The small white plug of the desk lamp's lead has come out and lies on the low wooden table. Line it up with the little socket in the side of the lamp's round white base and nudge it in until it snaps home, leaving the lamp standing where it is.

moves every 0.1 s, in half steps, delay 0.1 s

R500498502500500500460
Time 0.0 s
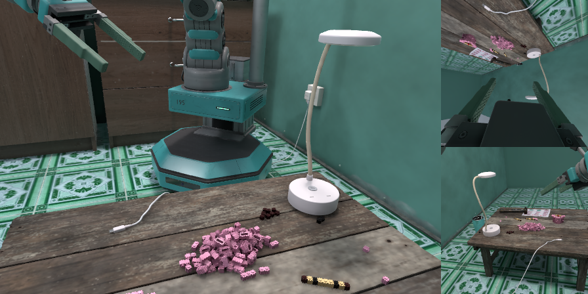C524 R461514379578554468543491590080e422451455

R501512496496500507460
R504530489492498517460
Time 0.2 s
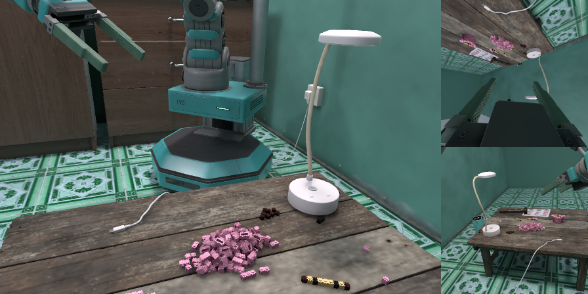C524 R461515379577555468543492590079e422451455

R508548483486494530460
R509562477481492543464
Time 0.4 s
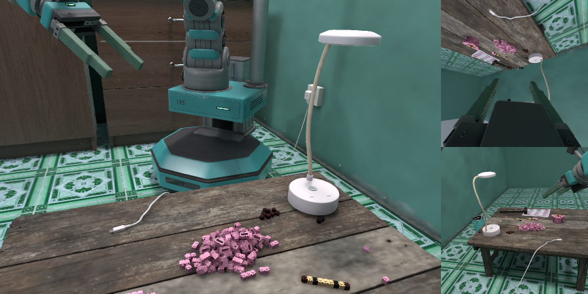C524 R462517378575558468542496590066e424451454

R509564477481488553500
R506558479480486557500
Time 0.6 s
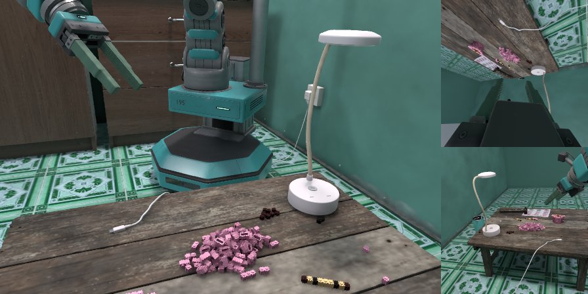C524 R463527374563570465537512592043e427449452

R504552480482486558500
R504550482486484558500
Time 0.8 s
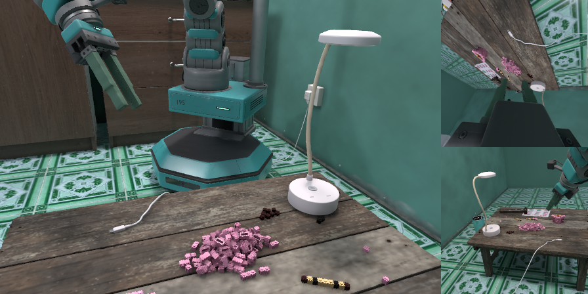C524 R463533372549579464528525593030e434446450

R502548482488482559500
R501548484492480558500
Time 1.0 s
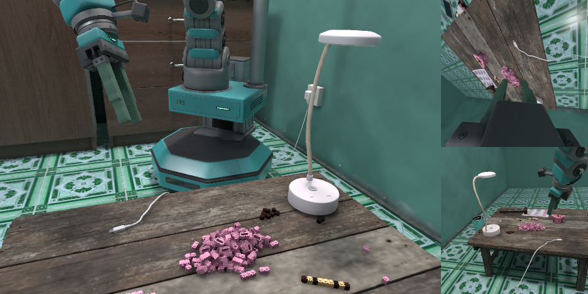C524 R464539369534587463515534593030e442443446

R501546484496478558500
R502546482498478559500
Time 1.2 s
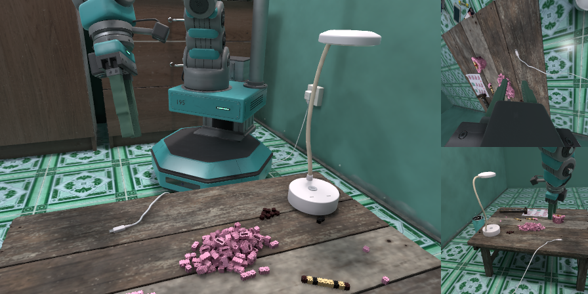C524 R464545368518591463500537593030e453441442

R501546484502478558500
R499546484505478554500
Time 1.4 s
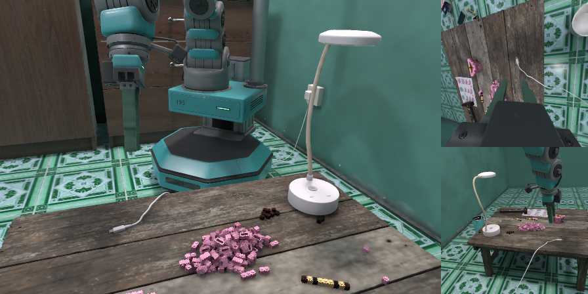C524 R465550366500594465483535592030e466442436

R499546484510480553500
R497550483512480553500
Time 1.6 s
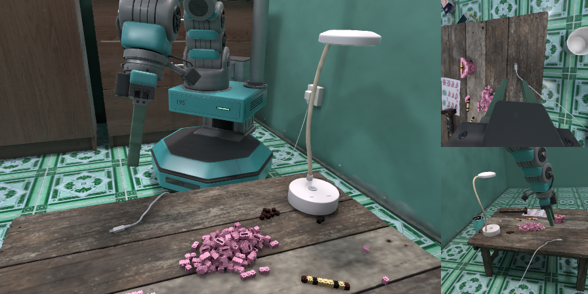C524 R464555364485593467469527591030e481445431

R496552481512482549500
R494548478512484541500
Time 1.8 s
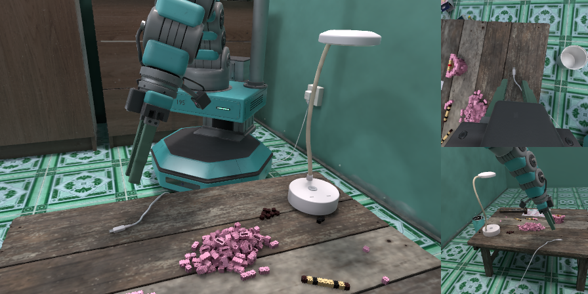C524 R464561362469590470458515590030e494453426

R494546480510488531500
R493536484505494517500
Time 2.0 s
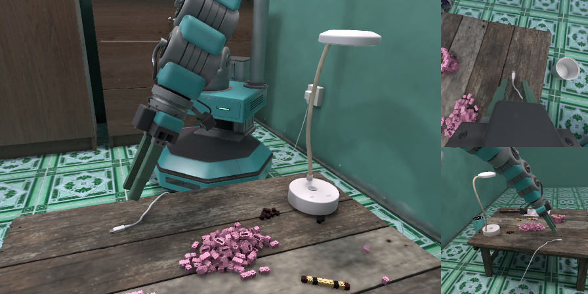C524 R463567359458587473452504588030e503462423

R494522491503498507500
R496510497
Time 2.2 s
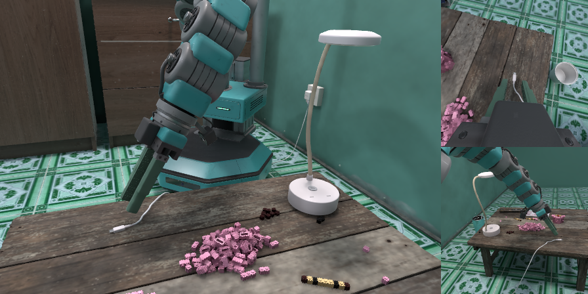C524 R463570357454585474451500587030e505469421

hold
hold
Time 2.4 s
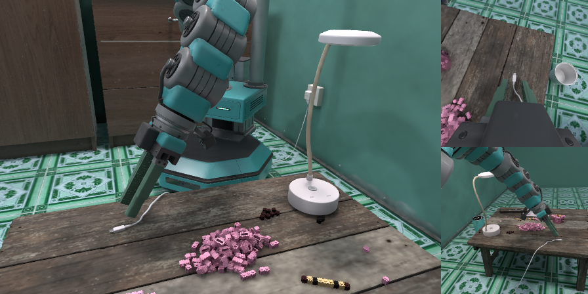C524 R462571357454585474451499587030e505470420

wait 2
R500496500
hold
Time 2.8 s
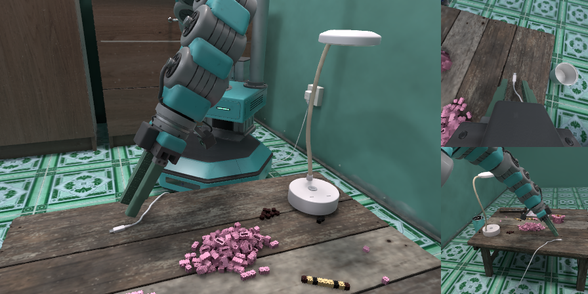C524 R462571357454585474451500587030e505470420

R500496500
hold
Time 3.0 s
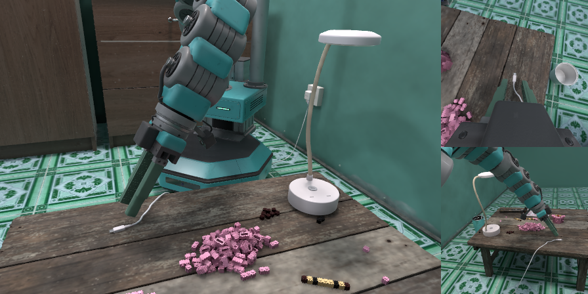C524 R462571357454585474450500587030e505470420

hold
R493514496498502500500
R487530493498504500500
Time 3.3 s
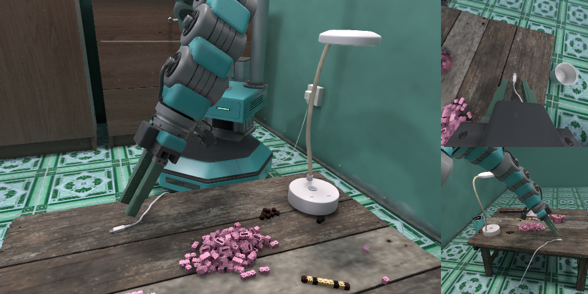C524 R462571357454585474450500587030e505470420

R485532493
R487526493
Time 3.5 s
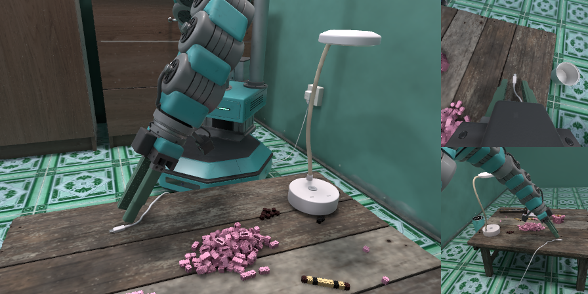C524 R461575356454585475452500588030e503473418

R489520496
R494514499
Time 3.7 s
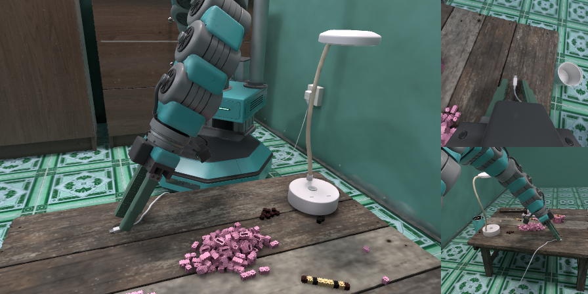C524 R460578355453585474452500588030e502476417

R496506501
R498502502
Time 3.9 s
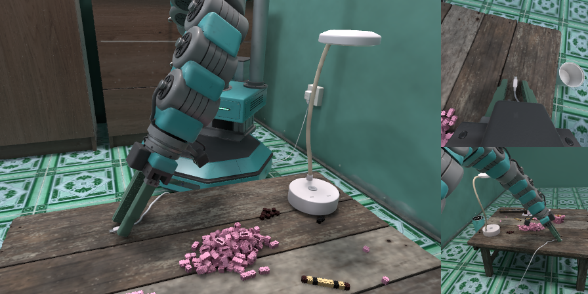C524 R459579355454585474452500588030e501478417

hold
R500498502500502500470
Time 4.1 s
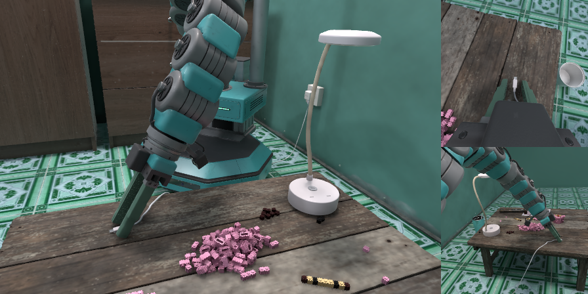C524 R459580355454585474452500588030e501478416

hold
hold
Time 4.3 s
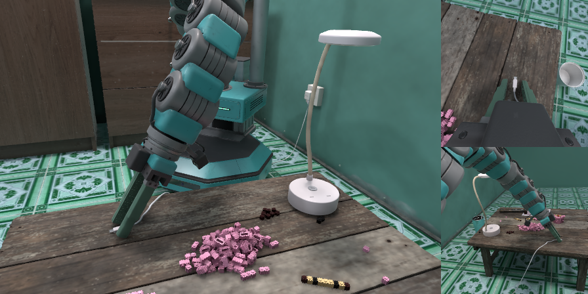C524 R459580355453585475453500588030e501478416

R500498500
hold
hold
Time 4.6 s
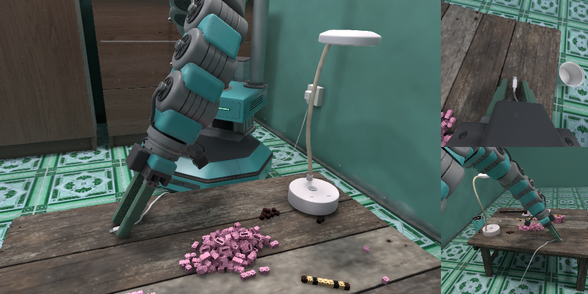C524 R459580355453585475453500588030e501478416

hold
hold
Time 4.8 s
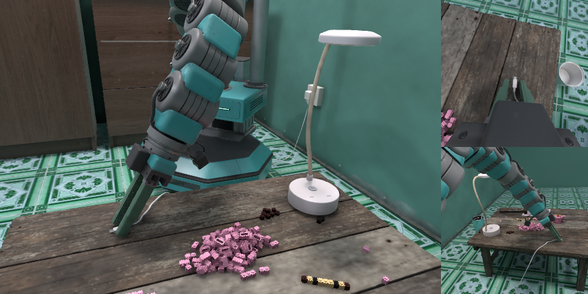C524 R459580355453585475453500588018e501478416

hold
hold
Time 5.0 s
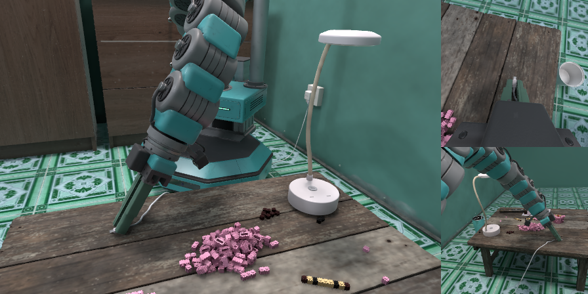C524 R459580355453585475453500588009e501478416

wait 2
R505484505
R514470511500498500500
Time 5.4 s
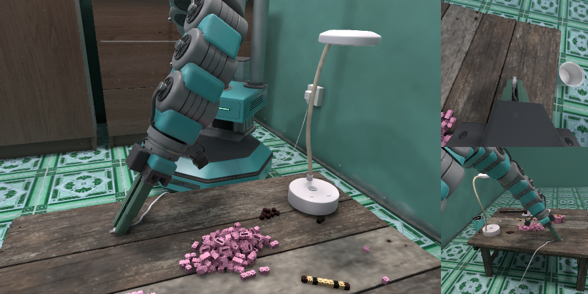C524 R459580355453585475453500588008e501478416

R532464521500494500500
R552464533500488500500
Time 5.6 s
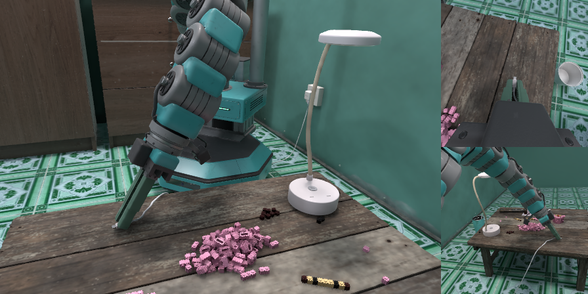C524 R460577356454585474452500588008e503475418

R572470545500480500500
R585482552502472500500
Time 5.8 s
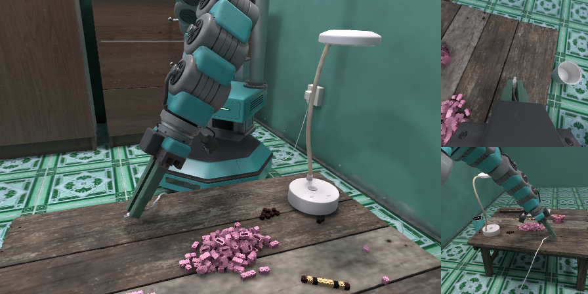C524 R466573359455585471448501585008e509471422

R589486555502464502500
R593492556502460500500
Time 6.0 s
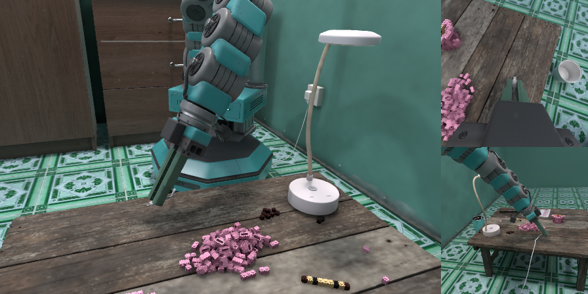C524 R475571365458585467439501579008e517467428

R595496554500456500500
R595498552500454500500
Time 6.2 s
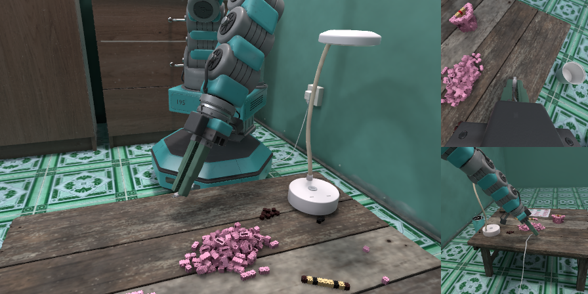C524 R485571371463584461428501569008e524464435

R595502554502452500500
R595504554502452500500
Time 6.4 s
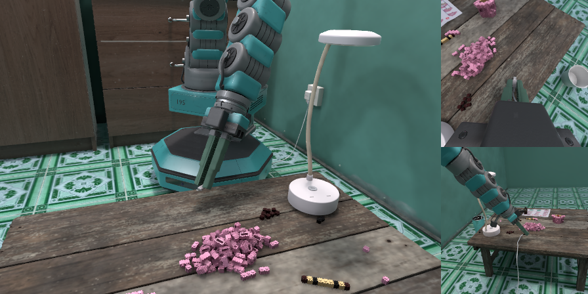C524 R496570376471584454417501555008e530462442

R597502553500452498500
R597504555500454498500
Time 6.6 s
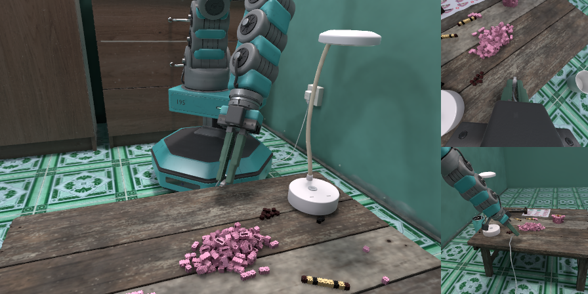C524 R506571382479584450408500539008e534461448

R597508553500458500500
R598510551502460500500e542506545
